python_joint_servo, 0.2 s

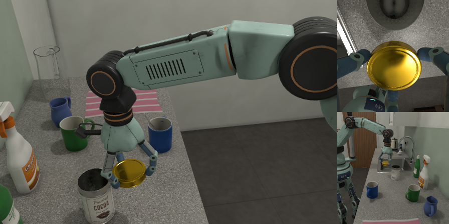R joints -19 34 69 -3 74 105, 547 186 161, -4 -2 -100, 8 -100 2, 77, tips 0 -44 146, 42 24 146, -41 24 147. Torso joints 290. Camera 165 543 672, 49 -67 -56, -81 -59 -1
arm.servo_j([-0.333, 0.588, 1.198, -0.045, 1.289, 1.840])
arm.gripper.move(0.077)
arm.move_thumb(0.000, -0.044, 0.146)
arm.move_index(0.042, 0.024, 0.146)
arm.move_middle(-0.041, 0.024, 0.147)
torso.move(0.290)

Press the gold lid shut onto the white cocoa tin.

arm.servo_j([-0.352, 0.738, 0.896, -0.046, 1.452, 1.731])
arm.gripper.move(0.062)
arm.move_thumb(0.000, -0.011, 0.135)
arm.move_index(-0.002, -0.001, 0.127)
arm.move_middle(0.002, -0.002, 0.127)
